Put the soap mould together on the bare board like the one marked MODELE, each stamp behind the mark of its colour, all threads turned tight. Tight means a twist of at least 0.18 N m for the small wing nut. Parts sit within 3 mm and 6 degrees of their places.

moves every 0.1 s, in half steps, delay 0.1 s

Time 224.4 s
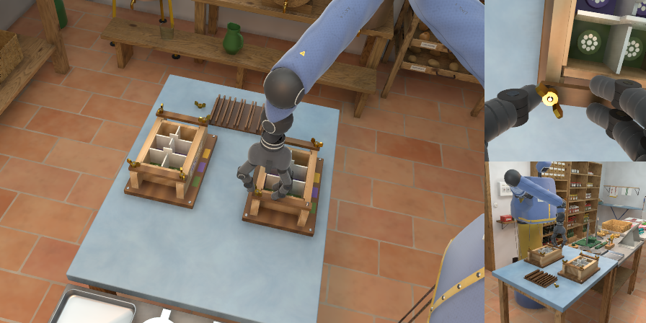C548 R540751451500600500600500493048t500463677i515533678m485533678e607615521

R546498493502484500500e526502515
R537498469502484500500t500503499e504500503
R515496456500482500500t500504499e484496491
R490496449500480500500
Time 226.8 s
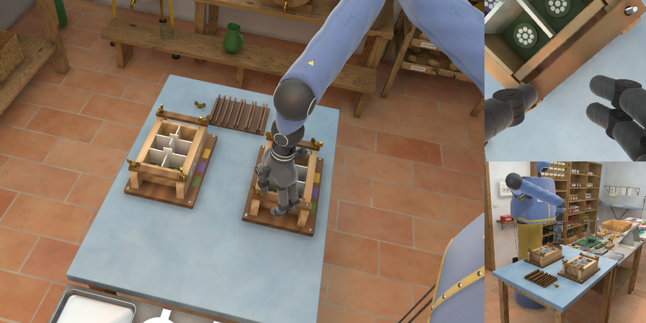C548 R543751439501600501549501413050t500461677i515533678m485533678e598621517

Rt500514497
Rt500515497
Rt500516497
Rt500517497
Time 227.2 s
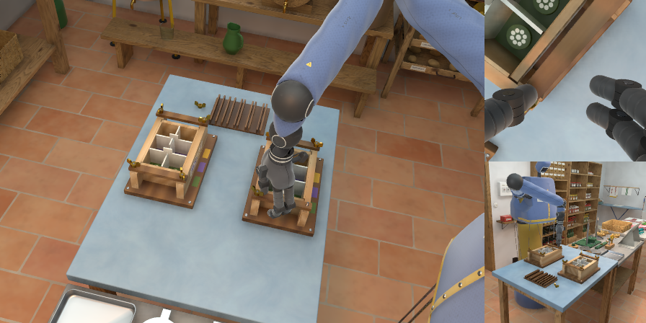C548 R542751438501600501543501410050t500460677i515533678m485533678e598621517

R494496489
R505494503t500518496
R513484509t500517496
R512470502t500515496
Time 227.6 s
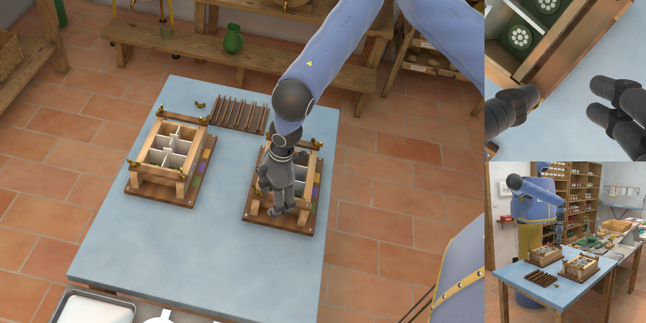C548 R542751440500600501544500410043t500468676i515533678m485533678e601621519

R500458508500502500500t500508497e526474511
R487454526500514500500t500494501
R473464556500528500500t500488503
R459480586500544500500t500487503
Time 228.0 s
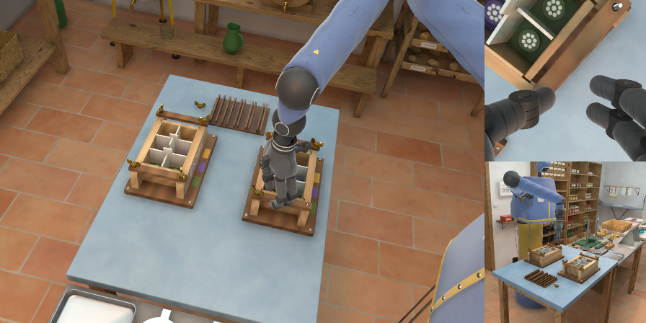C548 R542743444500600500539500408035t500476674i515533678m485533678e607616521

R449494604500554500500t500492502e542510525
R445500612500558500500e533512519
R445498612500558500500e526516515
R445498612502560500500e522518514
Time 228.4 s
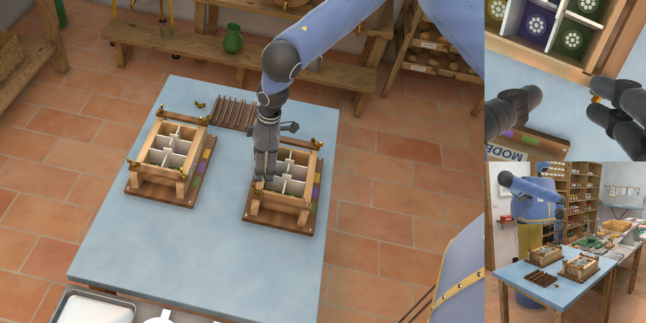C548 R529742469501600499496499400045t500466676i515533678m485533678e614618525

R445498612502558500500e511516508
R445498612504558501500
R445498612504560501500
R446498610502558500500
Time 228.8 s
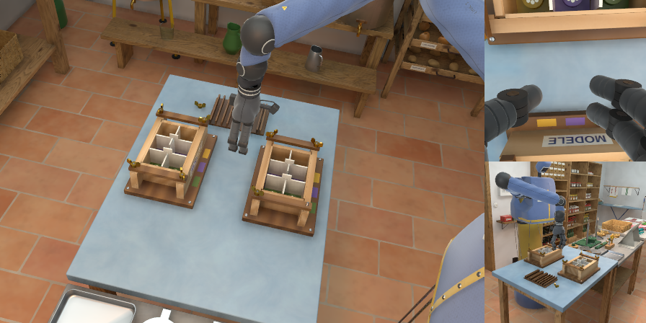C548 R519742490501600499460499409046t500465676i515533678m485533678e615622527

R445498612502558500500e484520497
R445498612504558501500e473516491
R445498612504560501500e464522487
R444500609504560501500e457522481
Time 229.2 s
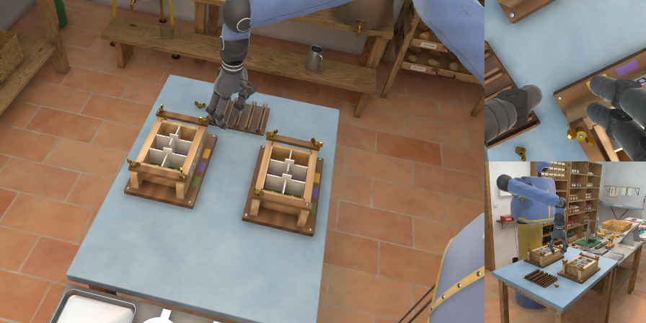C548 R508742515501600499425500434046t500465676i515533678m485533678e610625525

R447516606504556503500
R450542598504552501500
R456564591504548501500
R456574587504546501500
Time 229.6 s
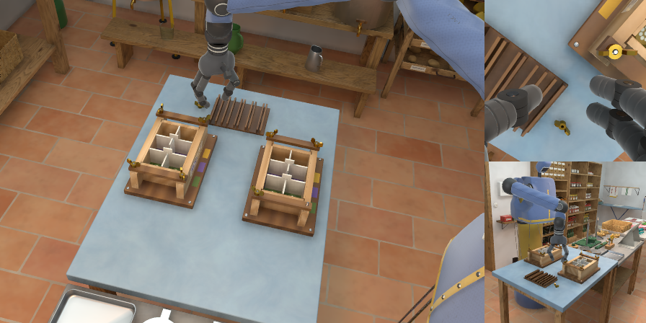C548 R497748537501600499405500468046t500465676i515533678m485533678e599634520

R459574582504544503500
R461568572504540503500
R470554557504532501500
R479536537504522501500
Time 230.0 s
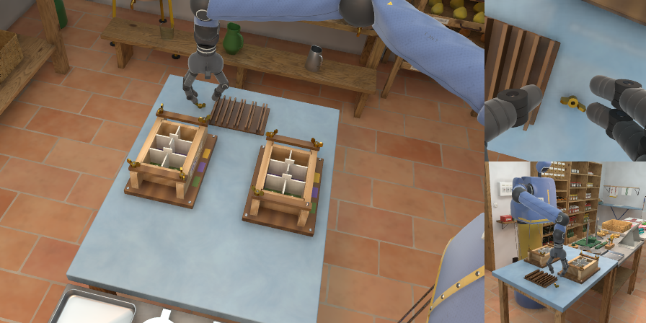C548 R489763554501600498400501498046t500465676i515533678m485533678e584649510

R488518518504512503500
R495506505
hold
hold
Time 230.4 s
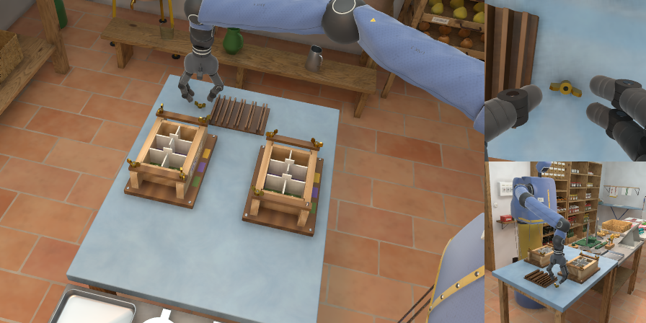C548 R486767559500600499400500506046t500465676i515533678m485533678e580653507

hold
R504506493
R504518493502500498500
R504530493
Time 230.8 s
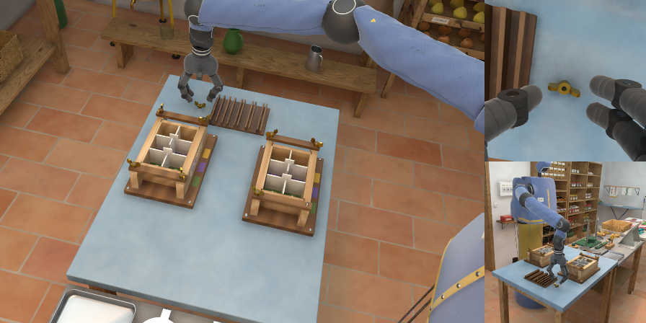C548 R486769559500600500400500506046t500465676i515533678m485533678e580654507

R501532494
R503528496
R503518495
R503506495
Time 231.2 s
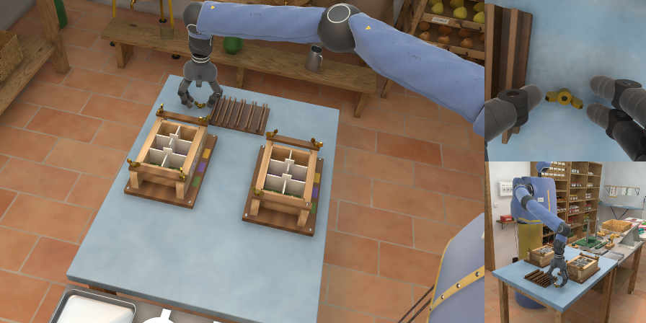C548 R486776558500600500400500506046t500465676i515533678m485533678e578658505

hold
R505496495
hold
Rt500504500i500496500m500495499
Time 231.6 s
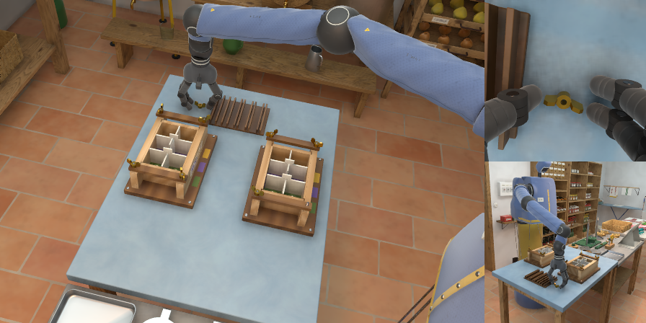C548 R486776558500600500400500506046t500465676i515533678m485533678e578658505

Rt500505500m500494499
Ri500496500m500494500
Rt500501500i500500501m500500501
Rt500503499i500498500m500498500
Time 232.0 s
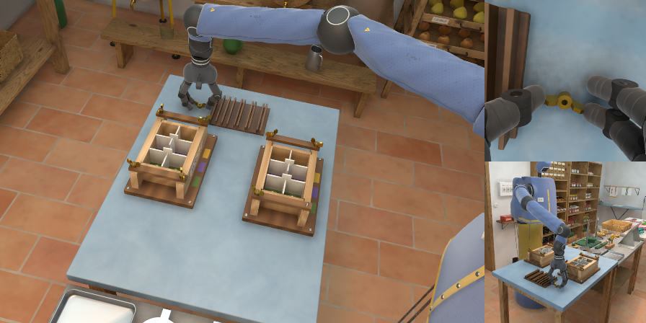C548 R486776558500600500400500506037t500469677i515530678m485529678e578658505

Rt500508498i500495499m500494498
R505494495t500512496i500491497m500491497
R505480493t500510497
R508462489t500510497i500494498m500489497
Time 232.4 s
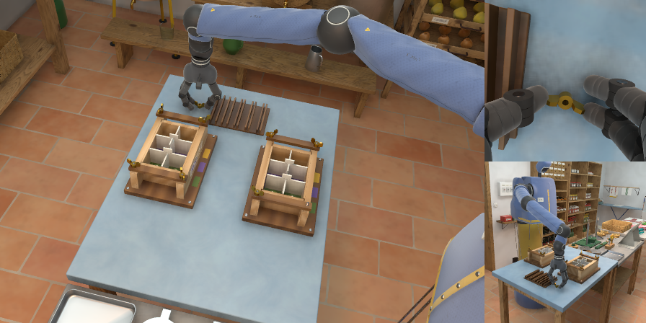C548 R486775558500600500400500506030t500473675i515523676m485530678e579658506

R520442471500498500500t500508498i500497500m500488497
R536430450500496500500
R550422432500494500500t500506499i500500501m500490498
R557420419498494500500t500504499i500502501m500491498e576438550
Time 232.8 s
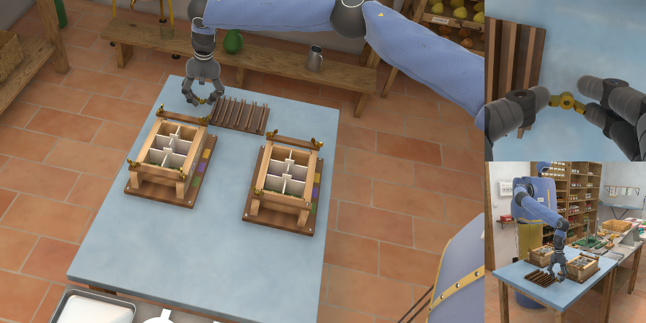C548 R490764552500600501400500504029t500474675i515520676m485530678e594646518

R558422414498492500500t500503500i500503501m500493499e570440540
R559422410498492498500t500501500i500504501m500494499e561442530
R564432405496492497500i500504501m500495499e557442523
R564438401496492497500t500501500i500504501m500496499e553442519
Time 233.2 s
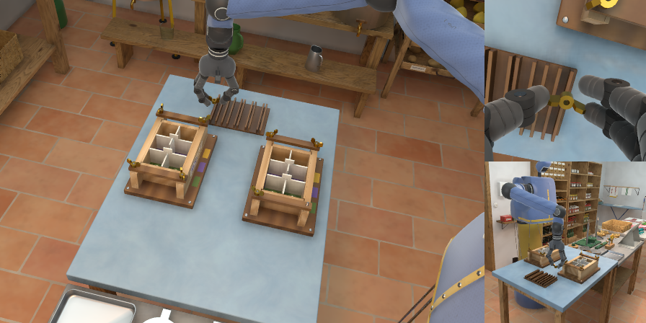C548 R502749534499600502400499499032t500472676i515523677m485529679e610632526

R569456397496490497500t500501500e548444514
R572472392496490497500t500501500e543454510
R575484390496490497500m500497499e540476512
R575490390498490498500t500501499i500501500e538494514
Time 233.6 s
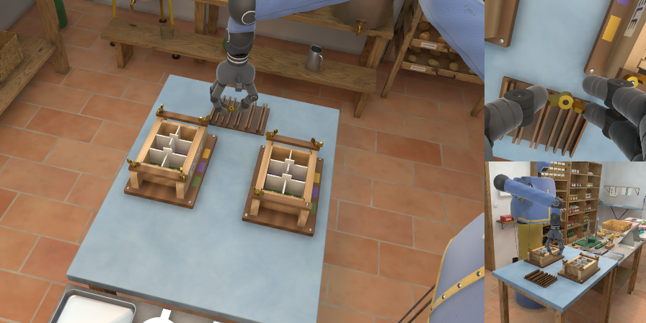C548 R517741513499600502400499492034t500471677i515526678m485529678e622622529

R575492390498490498500e532500512
R575492388496490497500m500496499e525490507
R573492388496490497500t500504499i500498500m500495499e516468499
R573492388498490498500t500507498i500496499m500492498e507470495
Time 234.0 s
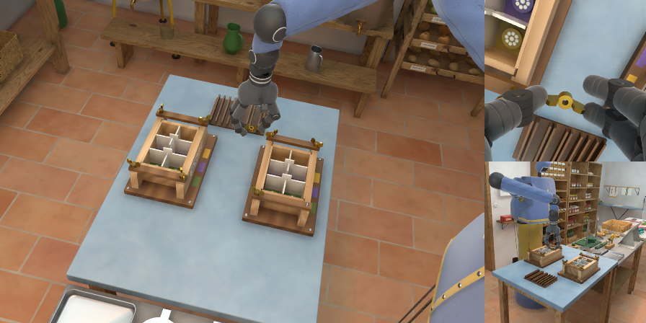C548 R532739491499600501401499485035t500471676i515527678m485529678e627618531

R573492388498490498500t500511497i500494498m500490497e506484499
R575494388498490498500t500509498m500491498e502496500
R575494388496490497500t500507498i500498499m500492498e495498497
R575494388498490498500t500504499i500501500m500493498e487496495
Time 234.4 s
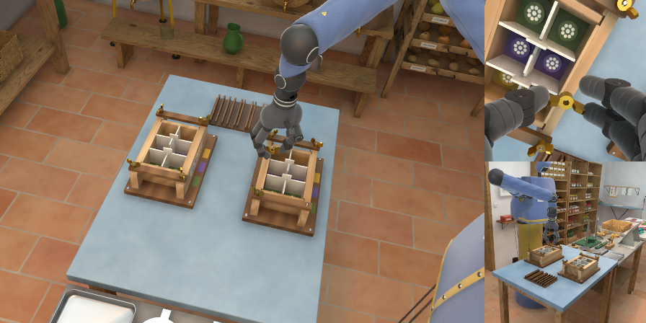C548 R548738469499600502402499478030t500473676i515522676m485529678e627615530

R573492388498490498500t500502499i500503501m500494498e477496491
R573492388498490498500t500501500m500494499e470496488
R564502403498492498500i500503501m500495499e467502489
R552514421498492498500t500504499i500501500m500493498e463508489
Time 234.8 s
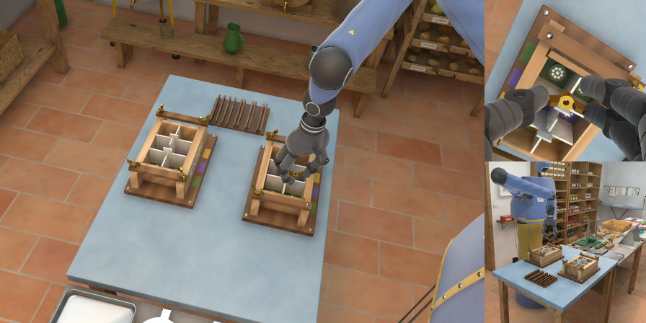C548 R564737444499600502404499471033t500472676i515524677m485529678e620613526

R532522449
R515526476m500494499
R505518493i500499500m500494499
R503506496t500505499m500493499
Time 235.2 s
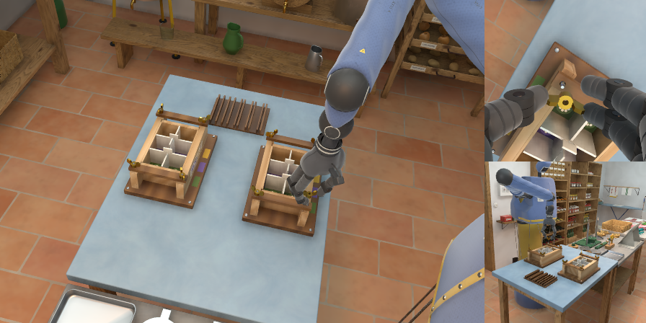C548 R568742438500600501405500469032t500472676i515524677m485529678e615616525

hold
Rm500494498
Rt500503499i500501500
Rt500502500i500502501m500495499
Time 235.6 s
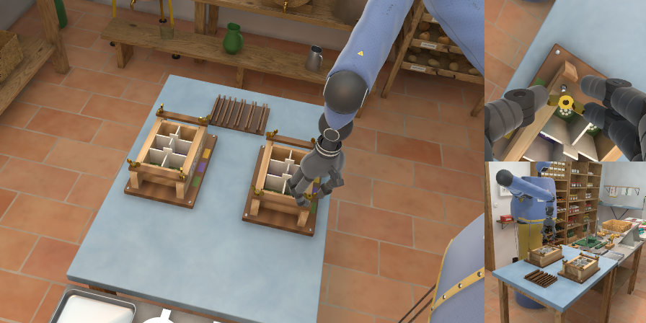C548 R569742438500600501405500469032t500472676i515524677m485529678e615616525

R500502498t500501500i500503501m500496499
R504510499i500502501
R504516499
R504518499498500500500
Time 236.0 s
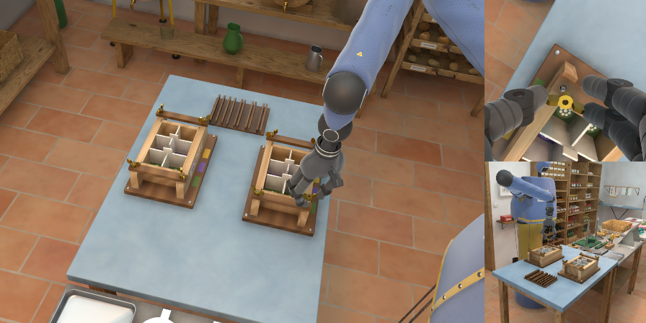C548 R569744438500600501405500469034t500471677i515526678m485529678e615618525

R502514498m500497499
R502506498i500501500
hold
hold
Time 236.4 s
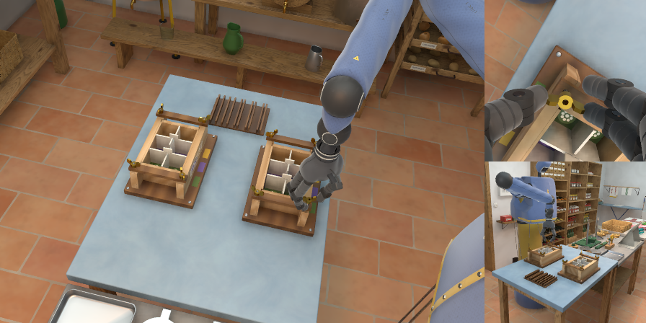C548 R569747438500600500405500469034t500471677i515527678m485529678e615620526

R501502496502500502500m500496499
R501508496t500503499i500499500m500495499
R501512496
R500512498t500504499
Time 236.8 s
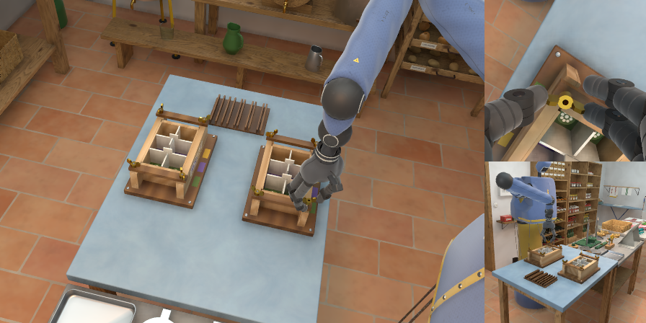C548 R569749438499600500405499469034t500471677i515526678m485529678e614621526

R500508498
Rt500503499m500496499
hold
Rt500502499
Rm500497500
Rt500501500m500499500
Rt500499500i500501500m500501500
Rt500498500i500503500m500502500
Rt500497500i500504500m500504500
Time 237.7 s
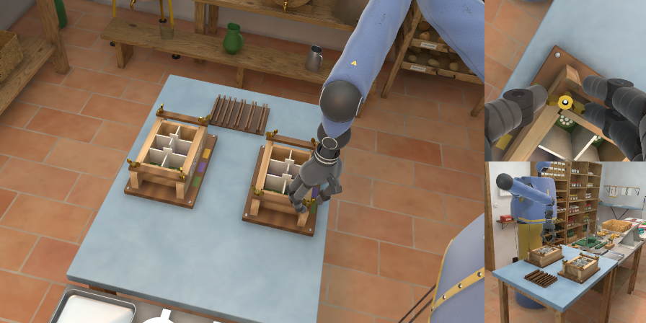C548 R569750438499600500405499469036t500470677i515527678m485530678e614622526

Rt500496500i500505500m500505500
Rt500496500i500505500m500503500
hold
hold
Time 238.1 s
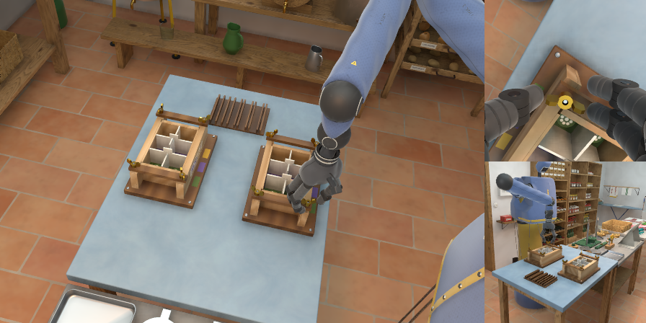C548 R569750438499600500405499469045t500466677i515532678m485534678e614622526

hold
Ri500501500
R500498498
R498498500
R494498511e515498505
R490498520
R482496517
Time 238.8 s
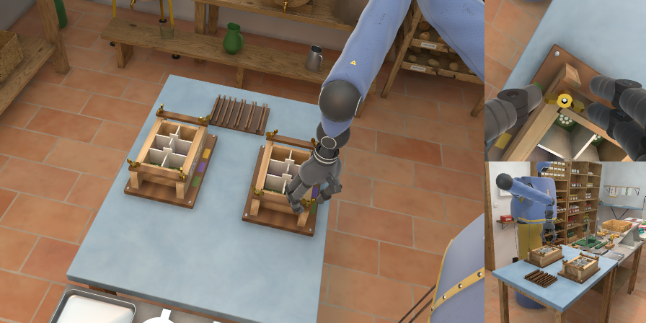C548 R568750440499600500405499469046t500465677i515533678m485534678e616621527

R480496506
R488498489500498500500
R501502474500494500500
R504502458502490500500
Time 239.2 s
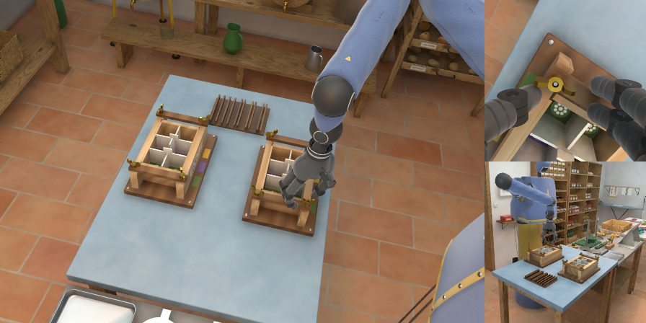C548 R565750441500600500405500468046t500465677i515533678m485534678e614622526

R498498451502486500500
R481496453500484500500e454496475
R465498462500484500500e461496480
R456498487500482500500e478498488
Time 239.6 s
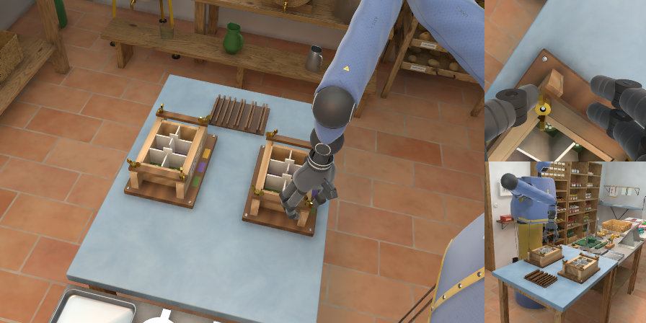C548 R562750432500600501410500457048t500463677i515533678m485534678e603621520

R459498510500482500500e502504502
R475496532500482500500t500503499e527504518
R497498544500482502500e549500528
R523498539500482502500
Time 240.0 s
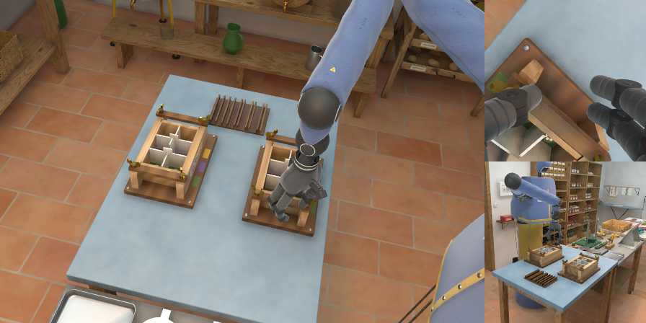C548 R556750436500600500416500446044t500467676i515533678m485534678e605620521

R544498525500482500500
R553498498500482500500t500497501
R550500475500482500500t500496501
R532500453500482500500
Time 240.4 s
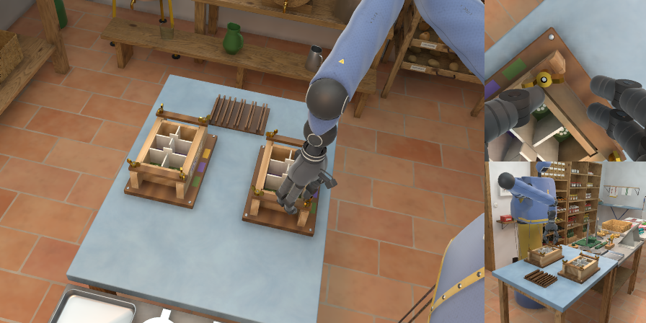C548 R564750439499600500423499437044t500467676i515533678m485534678e611621525

R511498443502482500500t500497501
R486496448502482500500e449494471
R464496464500482498500t500501500e458494475
R457498490498484498500t500503500e485498491
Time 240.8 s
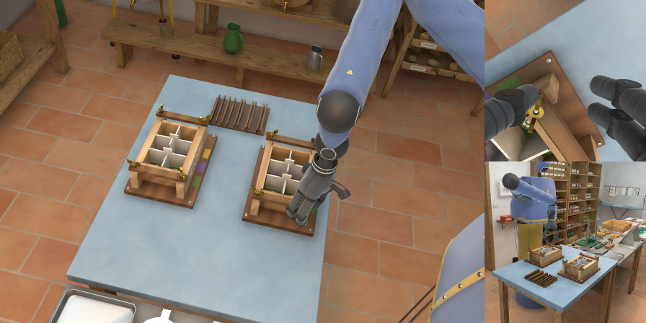C548 R564750429500600501433500426050t500461677i515533678m485534678e601620519

R460498515500482500500t500504499
R474498538500482502500t500503499
R497498546500482502500t500501500
R525498540500482502500
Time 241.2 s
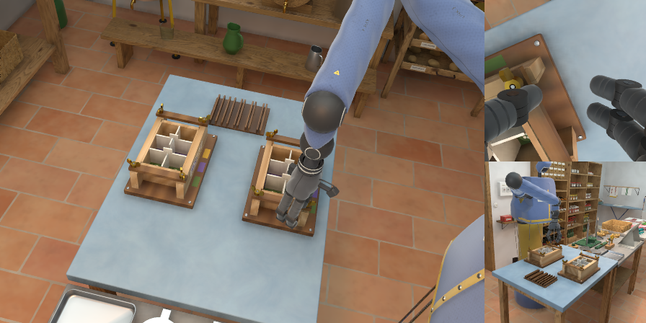C548 R558750434500600500443500418044t500467676i515533678m485534678e604620521

R546498525500480500500
R555498499500482500500t500497501e533502517
R552500474500482500500e507500504
R532498453502482500500t500497500
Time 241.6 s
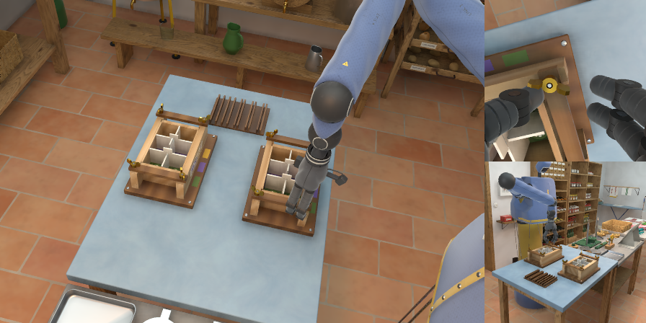C548 R567750437499600500453499412046t500466677i515533678m485534678e610620524

R511498445502482500500
R485498452500484498500
R466498467500484498500t500503499
R456498493500482500500
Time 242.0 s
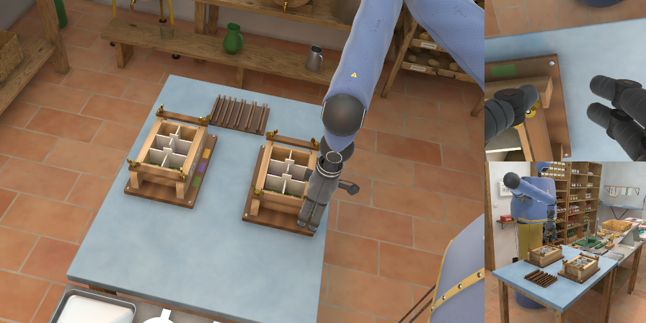C548 R568751428500600501464501407050t500462677i515533678m485534678e600620518

R458498518500482502500t500504499
R476498538498482502500t500502500e542500525
R499496547498482502500
R527496540500480500500
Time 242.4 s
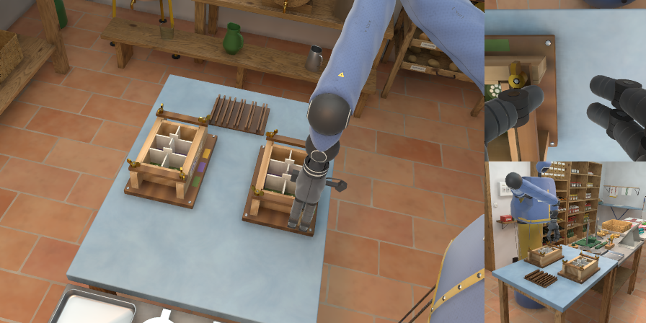C548 R561751432500600500476500403043t500468676i515534678m485534678e605619521

R548498526502482500500t500497501
R555498501502482500500t500496501
R549498477500482500500
R531498455500482500500e480500490
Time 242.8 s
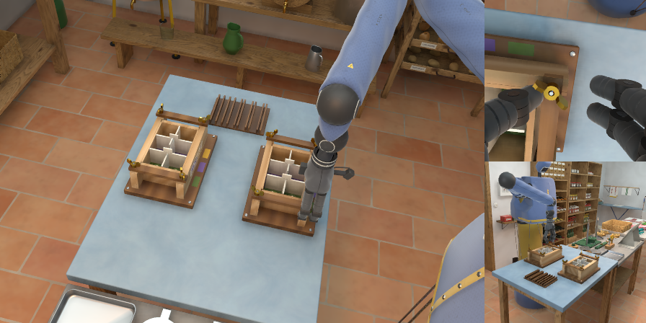C548 R570751436499600500490500400047t500464677i515534678m485534678e610620524

R509498447500482500500e456498475
R483498454500484498500e454498475
R465498469500484498500t500503499e467502483
R458498496500482500500t500503499e493502496
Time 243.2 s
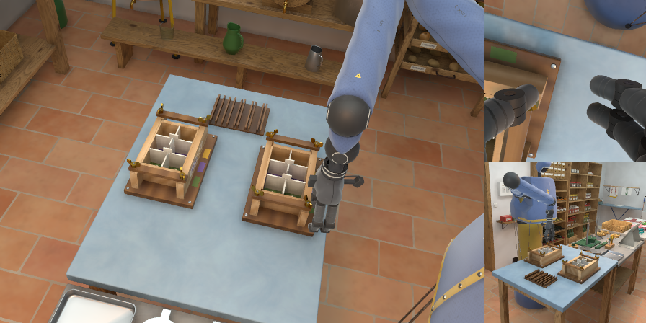C548 R571751427500600500502500400048t500463677i515534678m485534678e600619518

R461498521500480502500t500502500e520502512
R480498541500482502500e546502527
R502498549500482500500
R530498543500482500500t500497501
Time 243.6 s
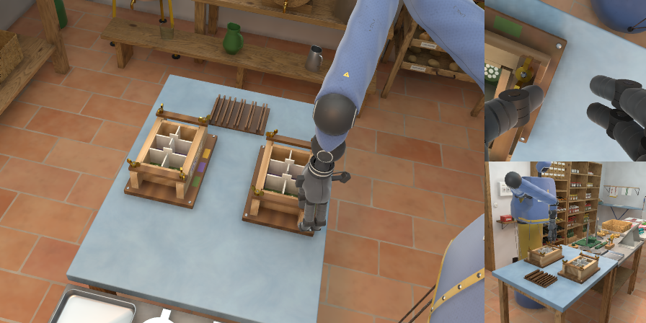C548 R565751432500600500515500401043t500468676i515534678m485534678e606619521

R548498526500482500500
R553498500500482500500t500497500
R547498477502486500500t500498500e505502505
R527498458502496500500e472498486
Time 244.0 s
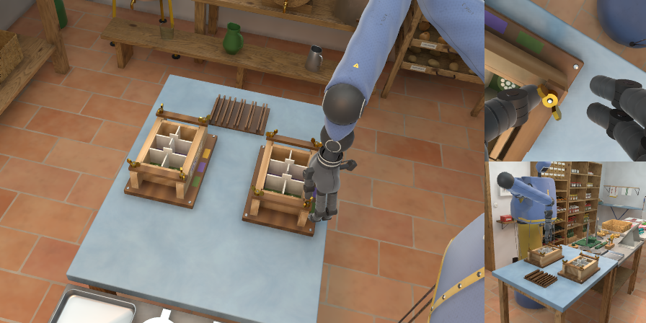C548 R575751435499600500529500404049t500463677i515534678m485534678e612620525

R503498452500512500500e460498478
R479498461500548498500t500503499e459502480
R462498474500582500500t500505499e470504486
R450498486498598500500t500506499e482504490
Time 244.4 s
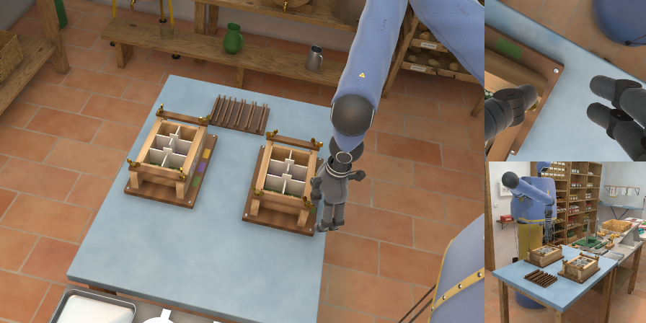C548 R572751428500600501499501400051t500461677i515534678m485534678e602619519

R444496495498604502500t500507499e491504494
R444496505500598502500t500507499e502506502
R448498514500588502500t500508499e511510508
R455496520500572502500t500509498e518506512
